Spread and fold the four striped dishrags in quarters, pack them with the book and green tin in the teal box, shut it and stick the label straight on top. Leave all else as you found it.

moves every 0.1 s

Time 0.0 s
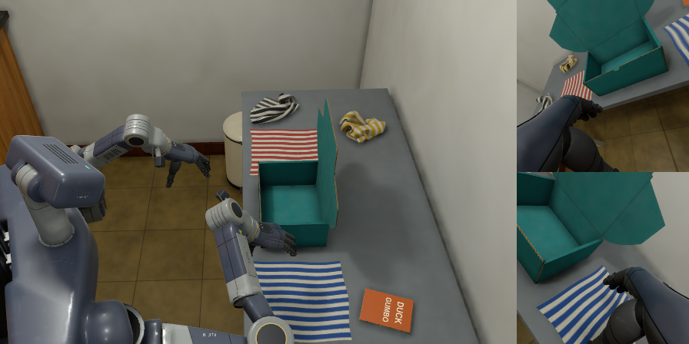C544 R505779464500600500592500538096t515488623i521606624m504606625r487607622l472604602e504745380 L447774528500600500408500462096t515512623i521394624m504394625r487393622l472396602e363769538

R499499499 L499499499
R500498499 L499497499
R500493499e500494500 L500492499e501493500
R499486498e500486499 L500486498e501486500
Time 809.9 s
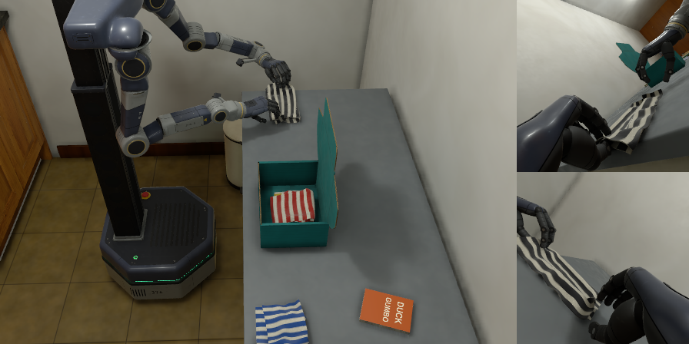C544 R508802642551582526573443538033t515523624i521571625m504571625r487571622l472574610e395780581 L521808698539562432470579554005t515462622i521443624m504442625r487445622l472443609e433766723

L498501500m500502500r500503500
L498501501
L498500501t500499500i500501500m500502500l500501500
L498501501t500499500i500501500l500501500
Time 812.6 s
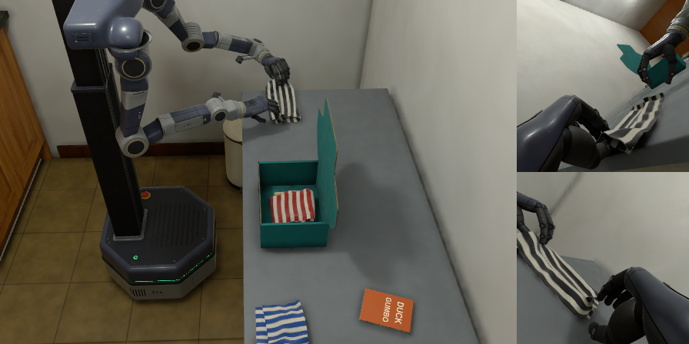C544 R508801641550582526573443538034t515522624i521571625m504572625r487572622l472574610e395780580 L520805700538562431470578554000t515461623i521445625m504446625r487450622l472448609e431767723

R496489496500497501500t500498500i500503500m500502500r500502500l500503500 L498485498500501501500
R495487495499496502500i500502500 L498482498501501501500
R494485494499495502500t500497500i500503500m500503500r500503500l500503500 L497479498501502500500
R493484493499495502500 L496476497501502500500
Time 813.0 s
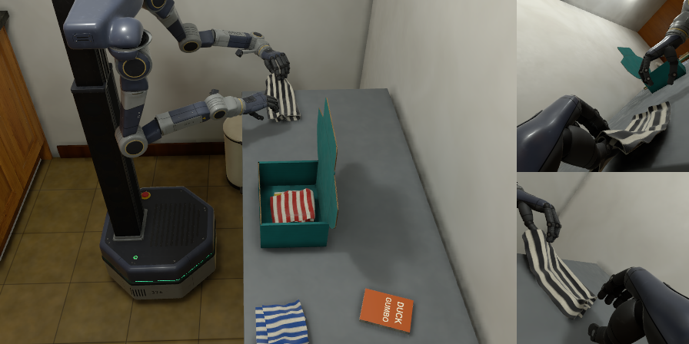C544 R506796639546584528572446543039t515520624i521574625m504574625r487575622l472577610e394780580 L519798699536563431470578555000t516461623i521445625m504446625r487450622l472448609e428768724

R492483493499495502500t500497500i500502500m500502500r500502500l500502500 L496473496502502500500
R491483493498494502500 L495472495503502500500e491501505
R491484493498494503500t500498500i500502500m500502500r500502500l500502500 L494472494504502500500
R492484494498495503500 L494472493505502499500
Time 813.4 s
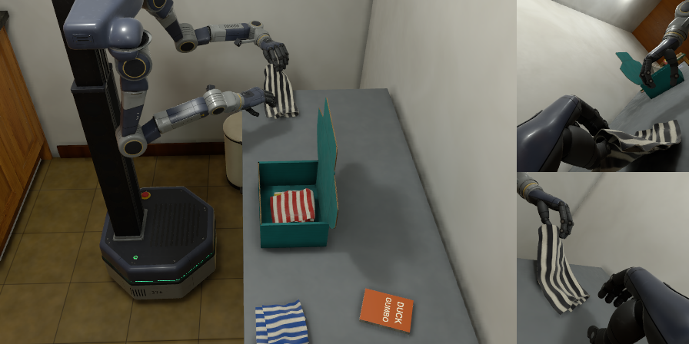C544 R502789637541586530570450551044t514517624i521576625m504576625r487577622l472579610e394780581 L517786698534566433472575560000t516461623i521445625m504446625r487450622l472448609e424769725

R492485494498495503500t501498500i500502500m500502500r500502500l500502500 L494472492506502499500
R492486494498494503500 L494472491506502499500
R492486494498494503500t500498500i500502500m500501500r500501500 L493472491506502499500
R492486495497495503500i500501500m500501500r500501500 L493472490507503498500
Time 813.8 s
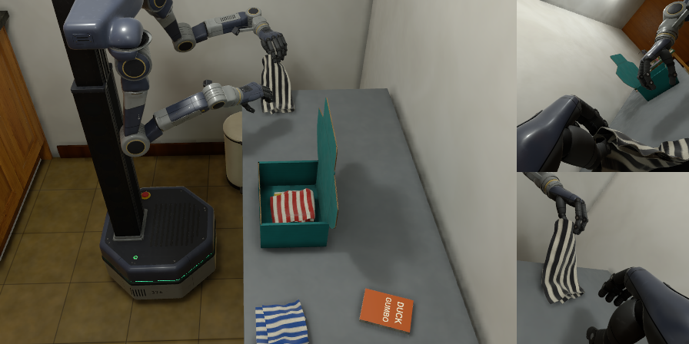C544 R498783634534589530567454558048t515516624i521578625m504578625r487579622l472581610e397781582 L515774694533572439475569568000t516461623i521445625m504446625r487450622l472448609e422769727

R492487495497495503500t500498500i500502500m500502500r500502500l500502500 L493472490507503498500e500494509
R491487494497495503500i500501500 L492472489507503498500e501493510
R491487495497495503500t500498500i500502500m500502500r500502500 L492472489507503498500e503493509
R492488495498495503500t500499500i500501500 L492473490506502498500e504493508
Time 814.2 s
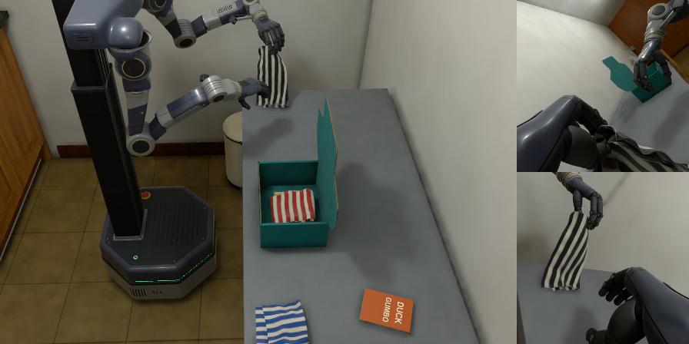C544 R494777632528592528565460565051t515514624i521580625m504580625r487581622l472582610e402781583 L512762690533577446480562576000t516461623i521445625m504446625r487450622l472448609e423766730

R492488494498495503500t500498500i500502500m500501500r500502500l500502500 L492474490506502498500
R492489494497495502500t500499500i500501500m500501500 L492473489506503498500
R492489495497495502500t500498500i500502500m500502500 L491473489506503497500
R492489495498495502500i500501500r500501500 L491474489505502497500
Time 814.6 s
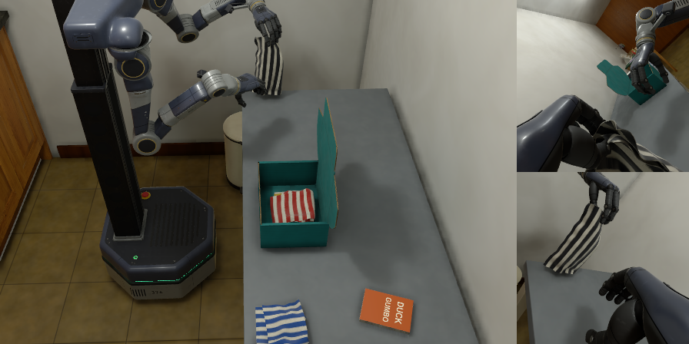C544 R491772630522594526561465572054t515512624i521582625m504582625r487582622l472584610e407781585 L509751686534581452485555582000t516461623i521445625m504446625r487450622l472448609e425762734

R491489494498495502500t500498500i500502500m500502500r500502500l500501500 L491474488505502497500
R492489494498495502500 L490474488506502496500
R492490495498496502500t500498500i500502500l500502500 L490474488506502496500e509486511
R492490495497496502500i500501500m500501500 L490475488505502496500e509484512
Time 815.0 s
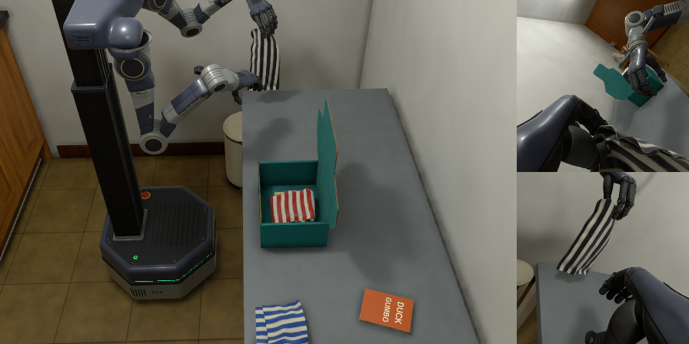C544 R488768628518595525556469577058t515510624i521584625m504583625r487584622l472586610e412781586 L505739682537583459490548587000t516461623i521445625m504446625r487450622l472448609e429757738

R492491495497495502500i500501500m500501500r500501500 L490476488505502496500e510485509
R493492495498496502500m500501500l501501500 L490479489505502496500
R494493495498497501500t500499500i500501500m500501500r500502500 L491481490504502497500
R494494496499497501500m500501500 L493484492503502497500
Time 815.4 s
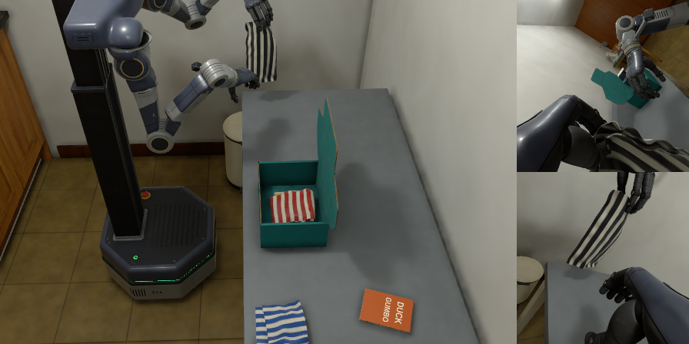C544 R485765626514597522552474581060t515509624i521584625m504584625r487585622l473588610e418780586 L501730677541584464495542591000t516461623i521445625m504446625r487450622l472448609e433751741

R495495497499497501500i500501500m500501500 L494487493503502498500
R496497498l500501500 L495489494502501498500
R497497498499499500500 L496492496502500498500
L497496497
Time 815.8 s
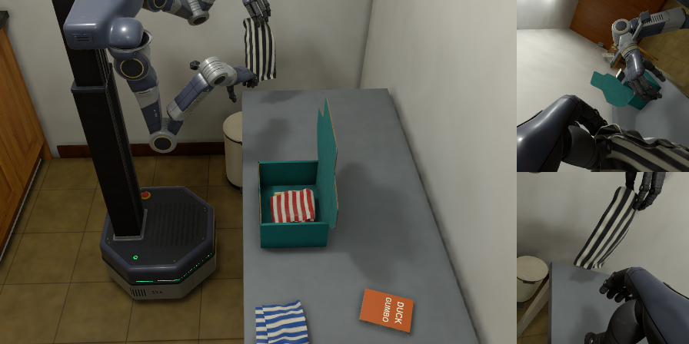C544 R483763625512597521550476583061t515509624i521585625m504585625r487586622l473588609e420780586 L499726675543584467498538592000t516461623i521445625m504446625r487450622l472448609e436748743

hold
hold
hold
hold
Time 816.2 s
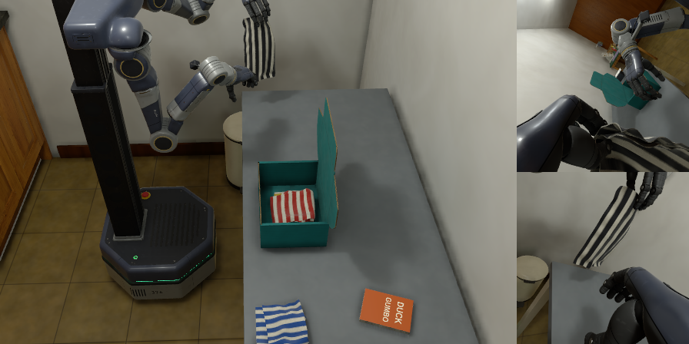C544 R483763625513597521550476583062t515509624i521585625m504585625r487586622l473588610e420780586 L499725675543584467498538593000t516461623i521445625m504446625r487450622l472448609e436748743

hold
hold
hold
hold
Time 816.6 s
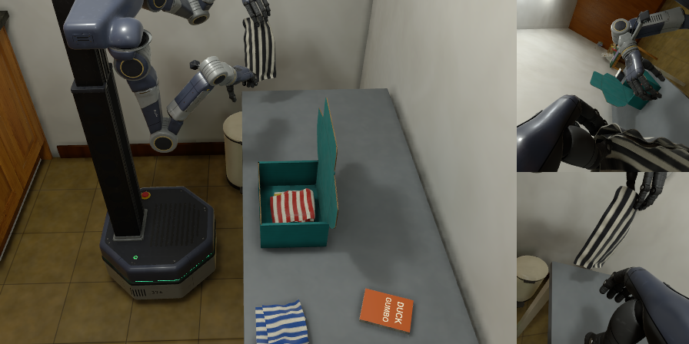C544 R483763625513597521550476583062t515509624i521585625m504585625r487586622l473588610e420780586 L499725675543584467498538593000t516461623i521445625m504446625r487450622l472448609e436748743

hold
hold
hold
hold
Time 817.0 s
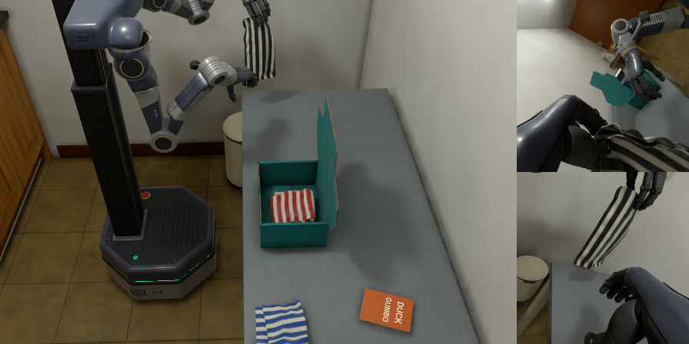C544 R483763625513597521550476583062t515509624i521585625m504585625r487586622l473588610e420780586 L499725675543584467498538593000t516461623i521445625m504446625r487450622l472448609e436748743

hold
hold
hold
hold
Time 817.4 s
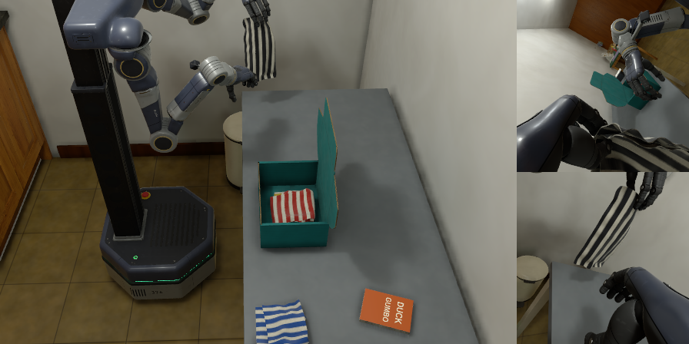C544 R483763625513597521550476583062t515509624i521585625m504585625r487586622l473588610e420780586 L499725675543584467498538593000t516461623i521445625m504446625r487450622l472448609e436748743

hold
hold
hold
hold
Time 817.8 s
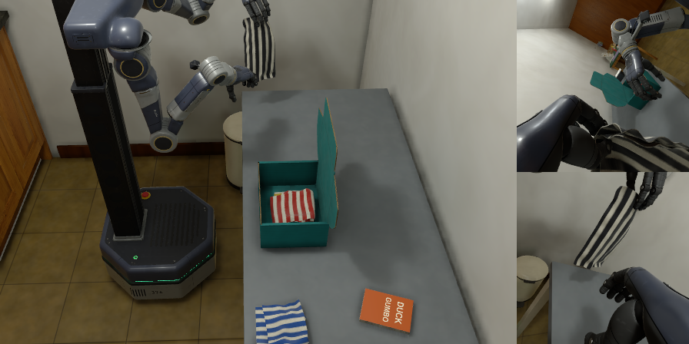C544 R483763625513597521550476583062t515509624i521585625m504585625r487586622l473588610e420780586 L499725675543584467498538593000t516461623i521445625m504446625r487450622l472448609e436748743

B500496500
B501489500
B502481500
B503475500
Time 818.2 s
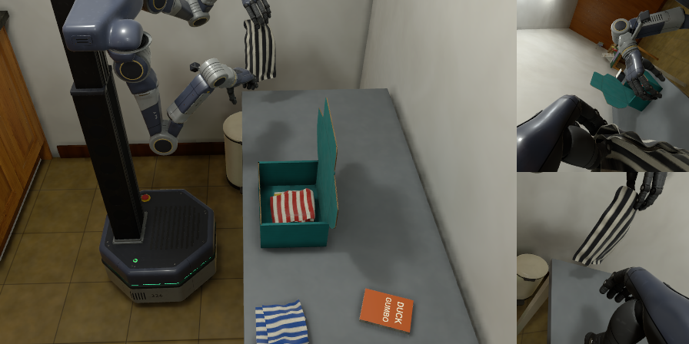C544 R484763620513597521550476583062t515509624i521585625m504585625r487586622l473588610e421780582 L500725670543584466498538592000t516461623i521445625m504446625r487450622l472448609e436748738

B503468500
L499499498 B503462499
B504456499
B505451500
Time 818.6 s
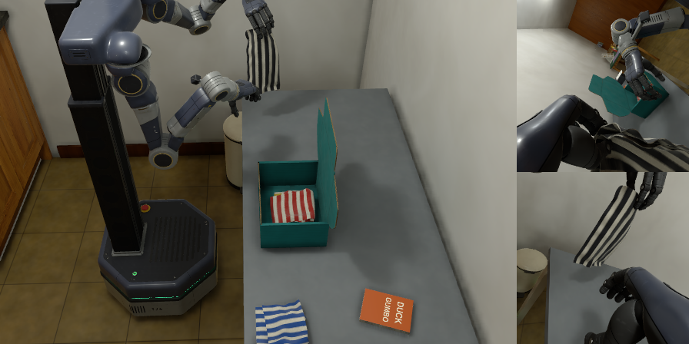C544 R486763601513597521550476583062t515509624i521585625m504585625r487586622l473588610e423780566 L502725652543584467498538592000t516461623i521445625m504446625r487450622l472448609e439747722

B505446500
B505441499
B506438499
B507435500
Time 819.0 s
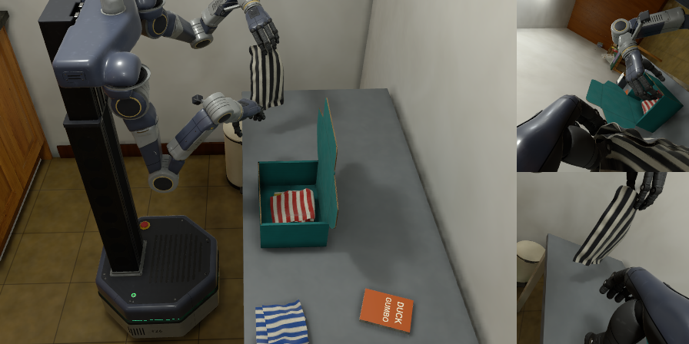C544 R490763574513597521550476583062t515509624i521585625m504585625r487586622l473588610e426780540 L506725624543584467498538593000t516461623i521445625m504446625r487450622l472448609e442748696

B507433500
B506431499
B506430499
B507430500
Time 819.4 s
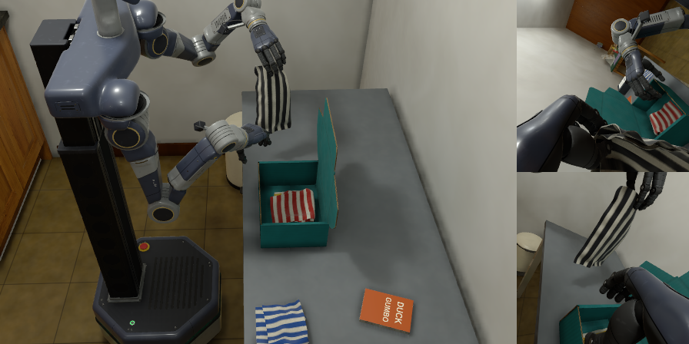C544 R494763544513597521550476583062t515509624i521585625m504585625r487586622l473588610e430780509 L510725594543584466498538593000t516461623i521445625m504446625r487450622l472448609e447748665

B507431500
B506432499
B506434499
B506437500
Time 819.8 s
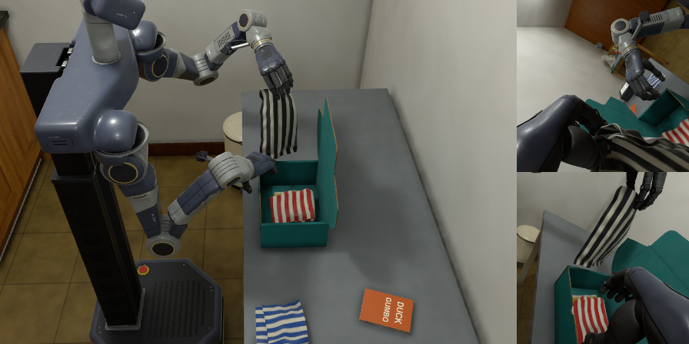C544 R498763513513597521550476583062t515509624i521585625m504585625r487586622l473588610e434780479 L514725563543584467498538593000t516461623i521445625m504446625r487450622l472448609e451748635

B506441500
B505445499
B505449499
B504454500
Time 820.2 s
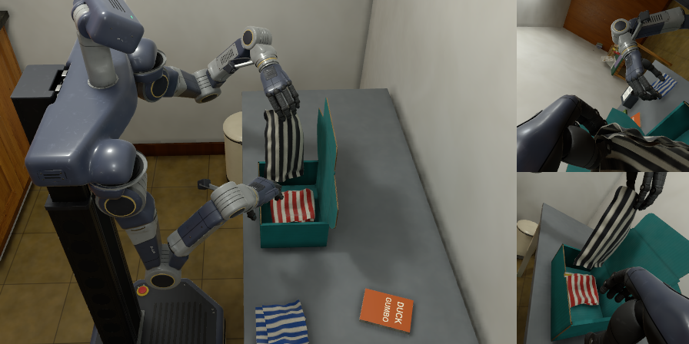C544 R501763489513597521550475583062t515509624i521585625m504585625r487586622l473588610e438780454 L518725539543584467498538593000t516461623i521445625m504446625r487450622l472448609e454748610

B504460500
B503466500
B503473500
B502480500
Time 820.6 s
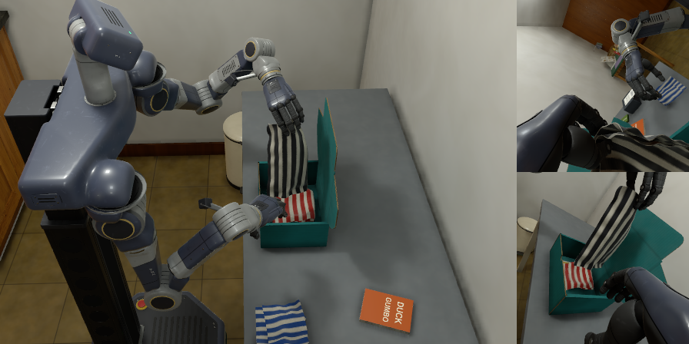C544 R503763474513597521550475583062t515509624i521585625m504585625r487586622l473588610e440780438 L519725524543584467498538593000t516461623i521445625m504446625r487450622l472448609e456748594

B501487500
B500494500
hold
hold
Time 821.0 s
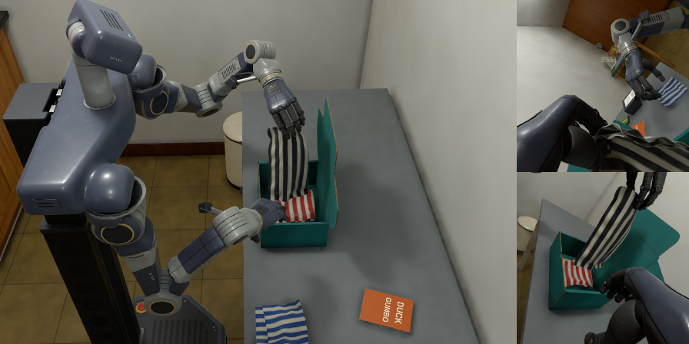C544 R503763473513597521550476583062t515509624i521585625m504585625r487586622l473588610e440780435 L519725522543584466498538593000t516461623i521445625m504446625r487450622l472448609e457748591

hold
hold
hold
hold
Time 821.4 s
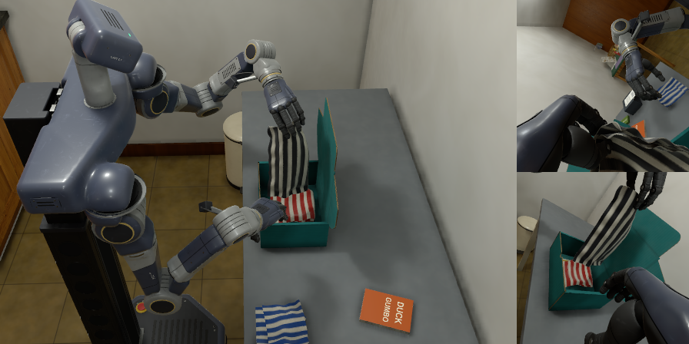C544 R503763473513597521550476583062t515509624i521585625m504585625r487586622l473588610e440780435 L520725523543584466498538593000t516461623i521445625m504446625r487450622l472448609e457748591

hold
hold
hold
hold
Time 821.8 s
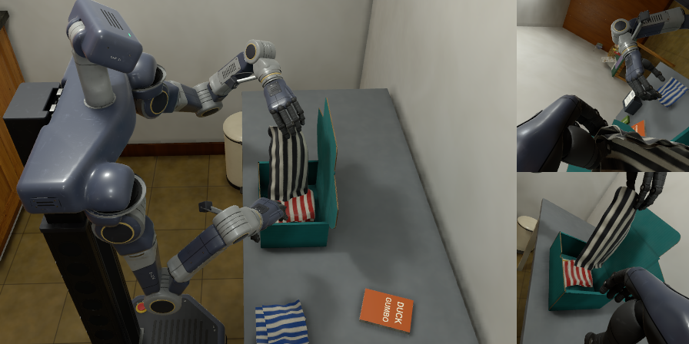C544 R503763473513597521550476583062t515509624i521585625m504585625r487586622l473588610e440780435 L519725523543584466498538593000t516461623i521445625m504446625r487450622l472448609e457748591

hold
hold
hold
hold
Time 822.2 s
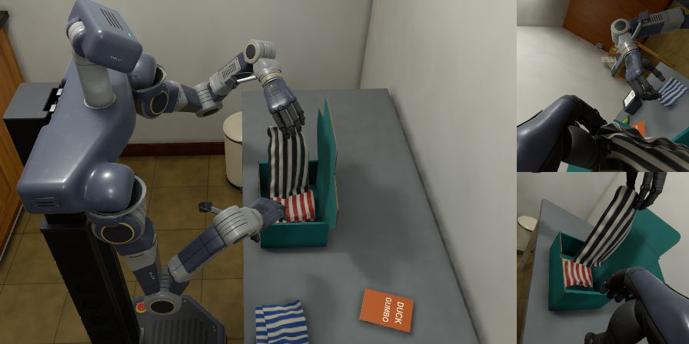C544 R503763473513597521550476583062t515509624i521585625m504585625r487586622l473588610e440780435 L519725523543584466498538593000t516461623i521445625m504446625r487450622l472448609e457748591

hold
hold
hold
hold
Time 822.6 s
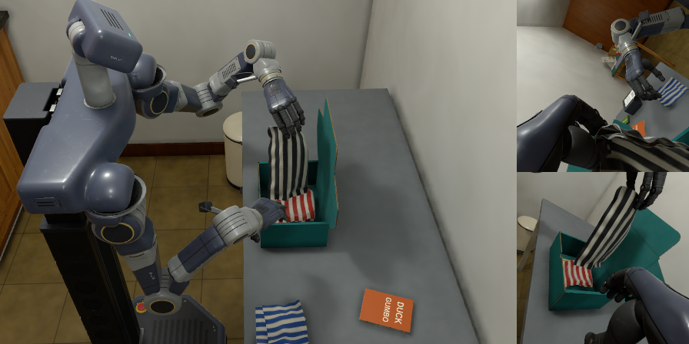C544 R503763473513597521550476583062t515509624i521585625m504585625r487586622l473588610e440780435 L519725523543584466498538593000t516461623i521445625m504446625r487450622l472448609e457748591

hold
hold
hold
hold
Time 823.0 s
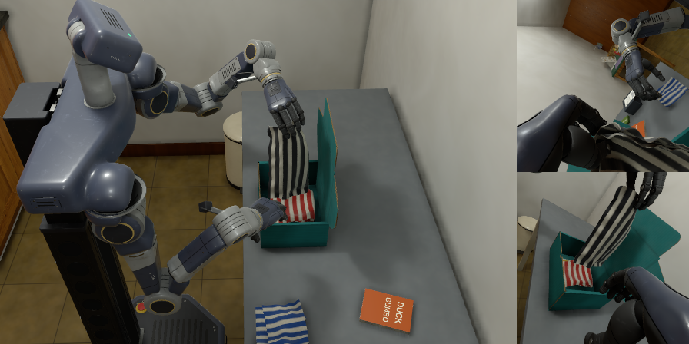C544 R503763473513597521550476583062t515509624i521585625m504585625r487586622l473588610e440780435 L519725523543584466498538593000t516461623i521445625m504446625r487450622l472448609e457748591

hold
hold
hold
hold
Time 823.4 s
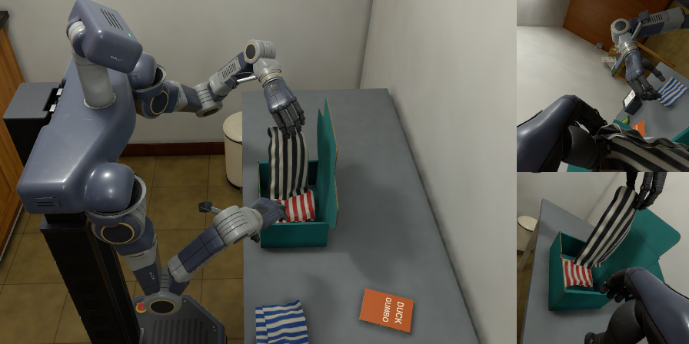C544 R503763473513597521550476583062t515509624i521585625m504585625r487586622l473588610e440780435 L519725523543584466498538593000t516461623i521445625m504446625r487450622l472448609e457748591

hold
hold
L500501499501500500500
L501504498502500500500
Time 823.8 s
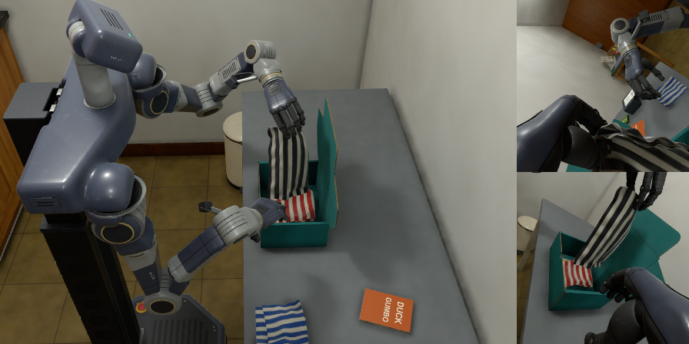C544 R503763473513597521550476583062t515509624i521585625m504585625r487586622l473588610e440780435 L520726523543584467498537593000t516461623i521445625m504446625r487450622l472448609e457747591

L502506497503500500500
L503507497503500500500
L504510497504500500500
L504512497505500500500
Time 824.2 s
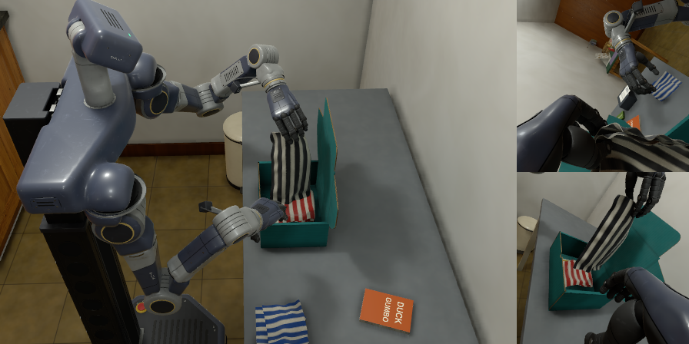C544 R503763473513597521550476583062t515509624i521585625m504585625r487586622l473588610e440780435 L522730522543586472498532595000t516461623i521445625m504446625r487450622l472448609e458747590

L504514497505501500500
L504516497505501500500
L503517497505500500500
L502518498505500499500
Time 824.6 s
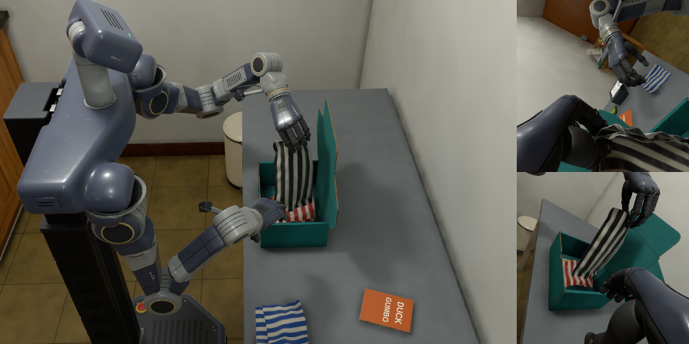C544 R503763473513597521550476583062t515509624i521585625m504585625r487586622l473588610e440780435 L524738521542588478499524597000t516461623i521445625m504446625r487450622l472448609e458748589

L500519499504501499500
L500520500504501500500e494505499
L500520501504501500500e494504500
L499519502503501500500
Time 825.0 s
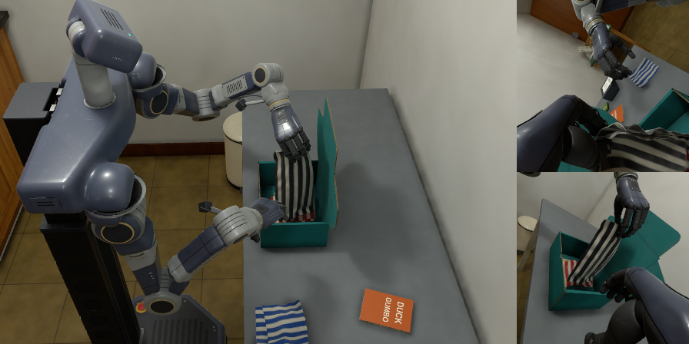C544 R503763473513597521550476583062t515509624i521585625m504585625r487586622l473588610e440780435 L524747522543589483501519598000t516461623i521445624m504446625r487450622l472448609e455751588

L499516504503501500500
L499513506
L499510511502500500500
L498509516502500500500
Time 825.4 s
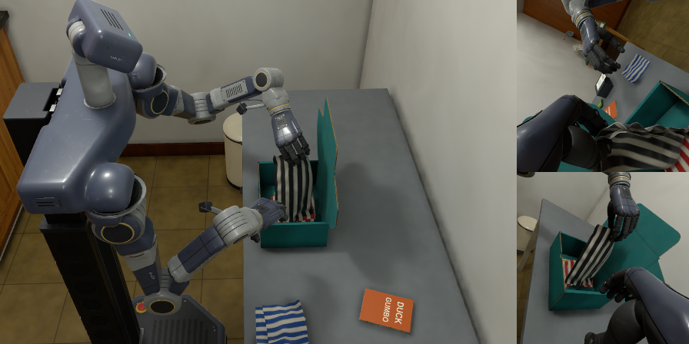C544 R503763473513597521550476583062t515509624i521585625m504585625r487586622l473588610e440780435 L524753526542589485502515599000t516461623i521445624m504446625r487450622l472448609e452754588

L498509518502500500500
L498510518
L498511517501499500500
L498511516
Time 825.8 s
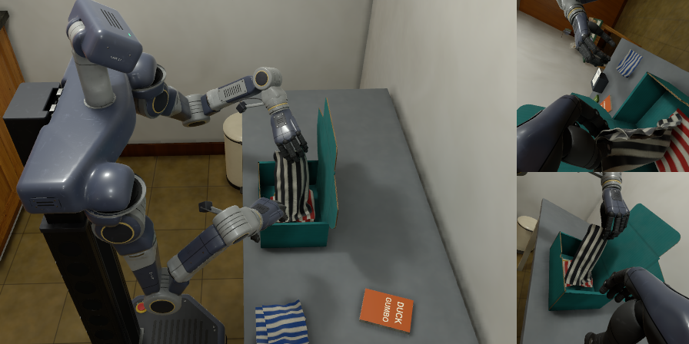C544 R503763473513597521550476583062t515509624i521585625m504585625r487586622l473588610e440780435 L524758534543590487501514599000t516461623i521445624m504446625r487450622l472448609e447756588

L499511515
L499512514
L498513513e491503501
L498513514501499500500
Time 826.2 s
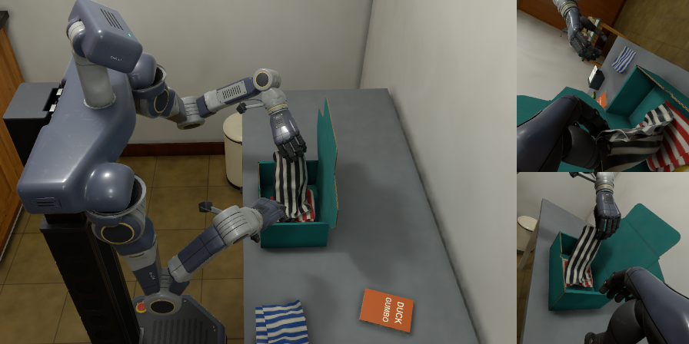C544 R503763473513597521550476583062t515509624i521585625m504585625r487586622l473588610e440780435 L524764541543590487501514599000t516461623i521445624m504446625r487450622l472448609e443759588

L499513513
L499513512500499500500
L499514512
L498514511500499500500
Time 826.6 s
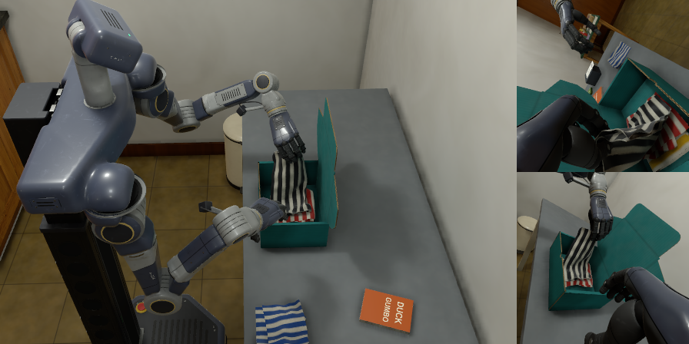C544 R503763473513597521550476583062t515509624i521585625m504585625r487586622l473588610e440780435 L524770547543590488499514599000t516461623i521445624m504446625r487450622l472448609e439761587

L498512509
L499510507
L499509505
L499508505500499500500
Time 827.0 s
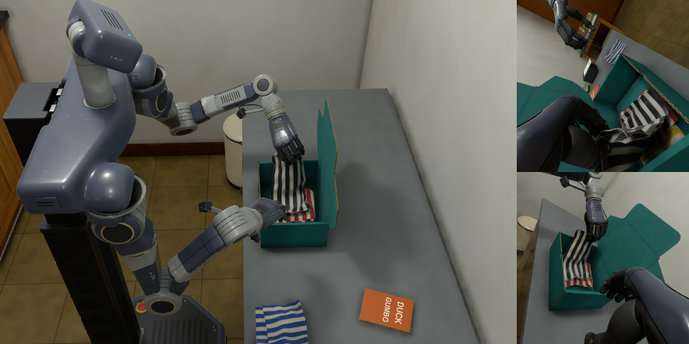C544 R503763473513597521550476583062t515509624i521585625m504585625r487586622l473588610e440780435 L524775550543590488499514599000t516461623i521445624m504446625r487450622l472448609e436763585

L499506504
L499504502
hold
hold
hold
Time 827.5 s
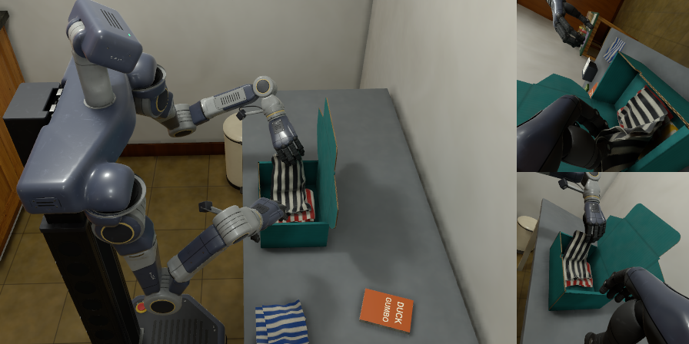C544 R503763473513597521550476583062t515509624i521585625m504585625r487586622l473588610e440780435 L524777551543590488498514599000t516461623i521445624m504446625r487450622l472448609e435764585

L499501499501500500500
L499504499502500500500
L499507498503500500500
L498509498503500500500
